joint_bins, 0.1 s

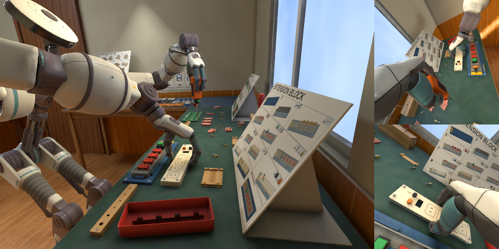R joints -39 142 64 116 55 -62 85, 740 -52 22, -1 0 -100, 99 11 -1, 52, tips 22 20 153, 30 92 155, 6 93 155. L joints 111 64 -50 108 96 -81 -7, 703 288 241, -1 0 -100, -64 77 1, 36, tips 22 -29 153, 29 -85 154, 6 -85 154. Torso joints 277. Base. Camera 975 -629 329, -32 90 -28, 95 32 -6

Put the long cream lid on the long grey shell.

129 128 128 128 130 128 127 79 128 128 128 128 128 128 128 128 128 128 128 128 128 128 128 128 45 128 128 128 128 128 128 128 128 128 128 128 128 128
